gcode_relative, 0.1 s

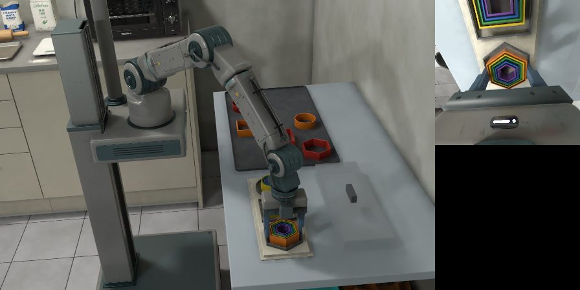R 427 -495 34, -1 0 -100, 100 0 -1, 75. Base. Camera 255 -1524 949, 1 85 -52, 100 -5 -6

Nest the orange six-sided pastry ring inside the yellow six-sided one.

G91 G1 X0.0 Y0.0 Z-0.3 A0.0 B0.0 C0.0 S90.4
